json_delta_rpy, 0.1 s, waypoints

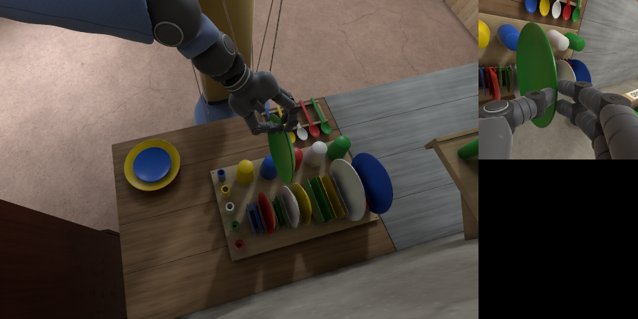R 698 -96 355, 25 54 -80, -7 84 54, 0, tips 0 -14 175, 15 7 176, -15 7 176. Base. Camera 983 -315 927, -37 14 -92, 33 94 1

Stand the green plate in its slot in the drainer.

{"arm": {"position": {"x": 1.1, "y": 68.6, "z": 10.1}, "rotation": {"roll": -3.6, "pitch": 2.1, "yaw": -0.5}, "thumb": {"thumb_x": 0.0, "thumb_y": 9.8, "thumb_z": -4.2}, "index": {"index_x": 0.0, "index_y": -5.8, "index_z": -2.2}, "middle": {"middle_x": 0.0, "middle_y": -5.1, "middle_z": -1.9}}, "base": {"forward": -0.1, "left": 0.0, "turn_left": 0.0}}
